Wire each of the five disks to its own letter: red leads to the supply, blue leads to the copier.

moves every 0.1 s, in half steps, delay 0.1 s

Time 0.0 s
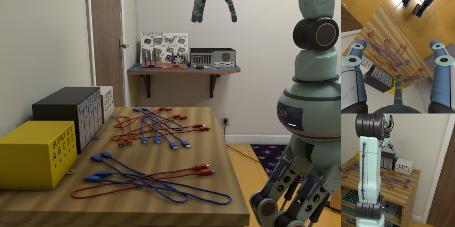C516 R530500536499600500530500405142t500418647i571541647m429541647e613422555

hold
B501501499
B502504497
B504509494
B506513492
B507517489
B509521486
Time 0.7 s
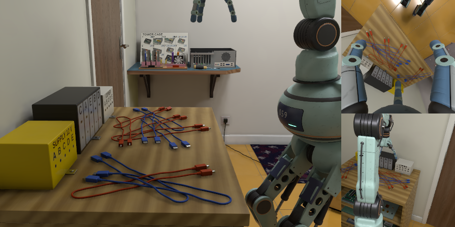C516 R529500534499600500529500404142t500418647i571541647m429541647e613422551

B511524483
B513527482
B514530480
B515533478
B516534477
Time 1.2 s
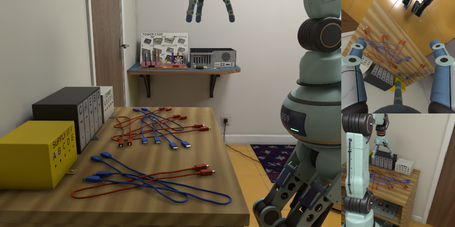C516 R526500526499600500523500403142t500418647i571541647m429541647e610422537

B517535476
B518536475
B518537475
B517537475
B517536475
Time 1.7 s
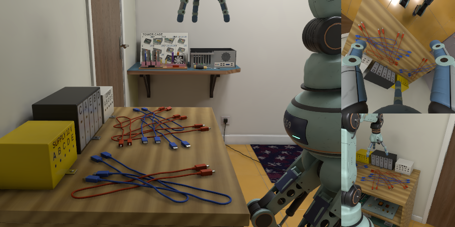C516 R519500513499600500513500401142t500418647i571541647m429541647e605422517

B517536475
B516534477
B515532478
B514530480
B513527482
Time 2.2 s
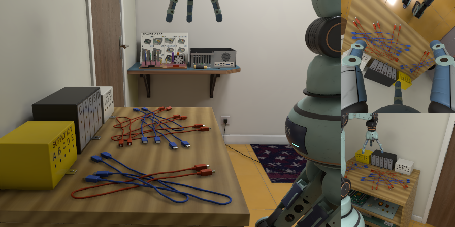C516 R512500502499600500504500400142t500418647i571541647m429541647e598422498

B511525483
B509521486
B508517489
B507513491
B504509493
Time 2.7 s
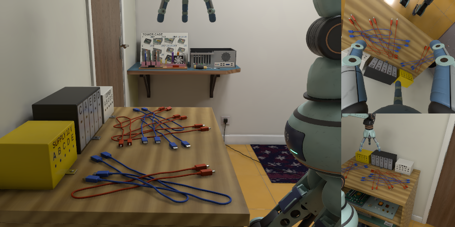C516 R508500494499600500498500400142t500418647i571541647m429541647e592422486

B502505496
hold
hold
hold
hold
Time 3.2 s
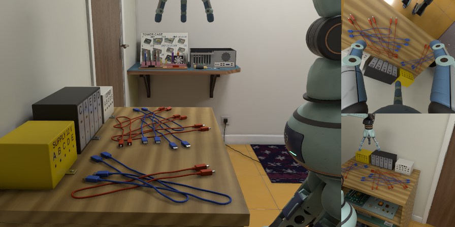C516 R506500493499600500497500400142t500418647i571541647m429541647e591422483

hold
R500504500
R502518501e500516500
R502534501e500536500
R503544499e500548500
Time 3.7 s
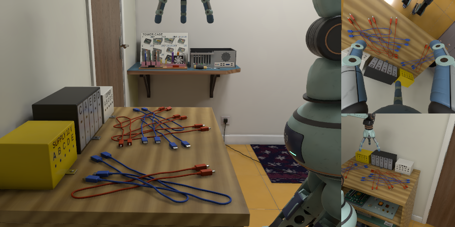C516 R506502494500600500497500400142t500418647i571541647m429541647e591423483

R503546499500500500500e498546499
R498544499e498544499
R496540500e500542500
R499538502e502540501
R500536500e502538501
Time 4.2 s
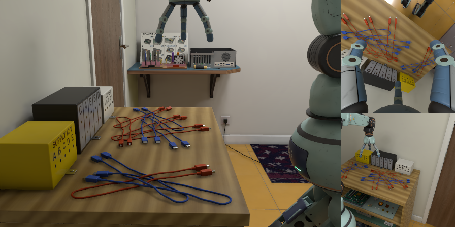C516 R506515493500600500497500400142t500418647i571541647m429541647e591436483

R498538499e500538500
R498532499e503536499
R500520500e504532500
hold
hold
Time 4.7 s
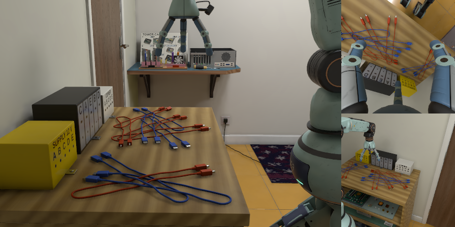C516 R506523493500600500497500400142t500418647i571541647m429541647e591446483

hold
hold
hold
R502508490499520502500t500511500i491495500m509495500
R502516477499542502500t500512500i490494500m510494500
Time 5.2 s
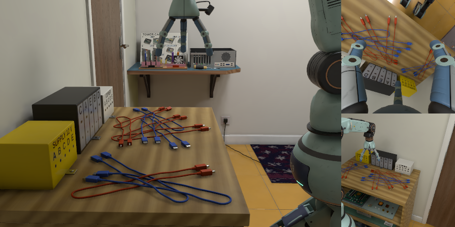C516 R506523493500600500497500400142t500418647i571541647m429541647e591446483

R503522469499554502500t500511500i491495500m509495500
R503524465499562502500t500507499i491495499m509495499
R505524465499566502500t500506500i491495500m509495500
R505526464499568502500t500505500i491495500m509495500
R505526464499566502500t500506500i490494500m510494500
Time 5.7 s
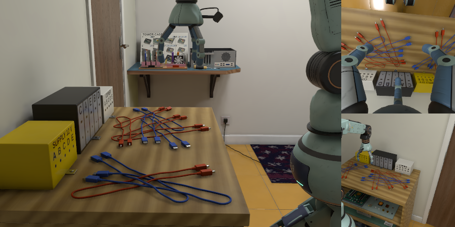C516 R507529485498600500448499415113t500434647i555532647m445532647e593446483

R505526464497566501500t500507500i490494500m510494500
R503524465497566501500t500508500i490494500m510494500
R503524465499566502500t500508500i490494500m510494500
R503524465499566502500t500508500i490494500m510494500
R505526464499568502500t500508500i490494500m511494500
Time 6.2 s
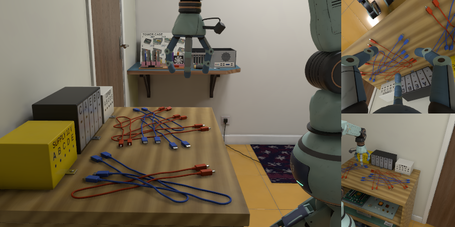C516 R508536475497600501408497462084t500445647i541524647m459524647e592446482

R505526464499568502500t500508500i489494500m511494500
R503524465497566503500t500511500i494497500m506497500
R505524465497566503500t500512500i495497500m505497500
R505524464499568502500t500512500i497498500m503498500
R504526461500568500500t500503500i495497499m505497499
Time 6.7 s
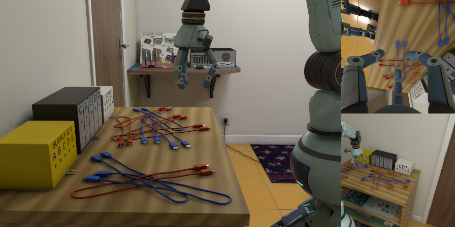C516 R509543466496600502403495524055t500460647i529517647m471517647e590447482

R503526463502566501500t500512496i483490493m517490493
R503526463502568501500t500505499i495497498m505497498
R504526461501566503500t500513496i488493495m511493495
R504524461501566503500t500499502i509505504m491505504
R506524462502568501500t500497502i509505503m491505503
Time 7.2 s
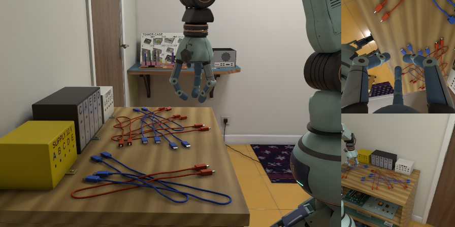C516 R511550455497600506437494577029t500473645i517510643m483510643e584448479

R503524463502568501500
R504526461502568501500
R504526461502566501500
R503524463502566501500
R503524463502566501500
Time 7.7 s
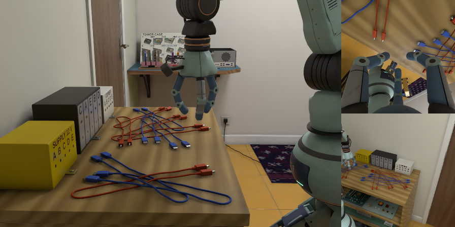C516 R512557445502600509496491600044t500470647i526515646m474515646e577451474

R503526463502566501500
R503526463502566501500
R505524464502564501500
R504522467502558501500
R502518473501548503500
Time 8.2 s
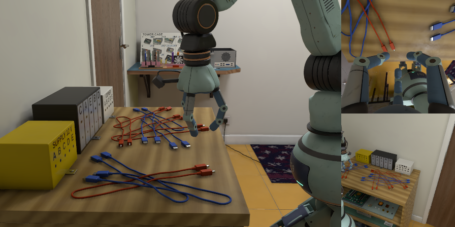C516 R513564434507599508555489583044t500470647i526515646m474515646e571455468

R501510485499528502500
R501502496
hold
hold
Rt500510500i492496500m508496500
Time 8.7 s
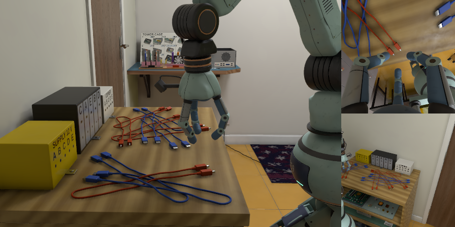C516 R514566431508599507572490568044t500470647i526515646m474515646e569456466

Rt500516499
Rt500525490i493496500
Rt500530481m503498500
Rt500527478
Rt500521481
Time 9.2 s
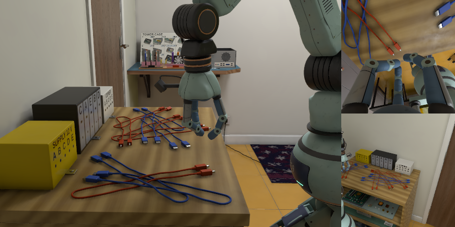C516 R514566431508599507572490568014t500502633i518511646m481511646e569456466

Rt500517484
Rt500514486
Rt500510484
hold
Rt500502493
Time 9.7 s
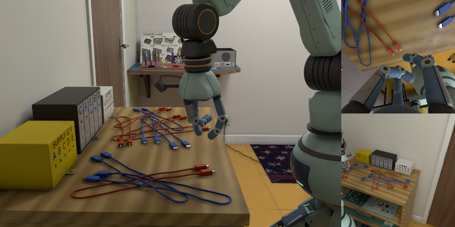C516 R514566431508599507572490568030t500527607i518511646m482510646e569456466

Rt500500495
R500502500t500500495
R498516499
R494534500
R492552499
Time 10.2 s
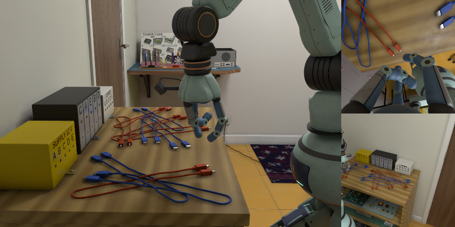C516 R513568431508599507572490568031t500528599i518511646m482510646e568456466

R490562498501498498500
R492558499t500500501
R494550500
R497538501t500500502
R498526499t500500502
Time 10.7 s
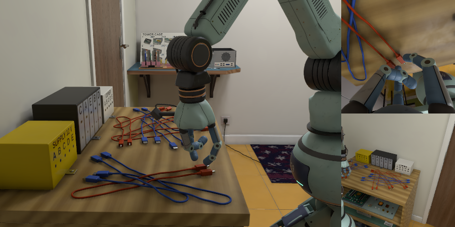C516 R511583430509599507571489569031t500528600i518510646m482510646e560463462

R498512499t500500502
R498504499
R498502499t500500501
R498504499
R498504499
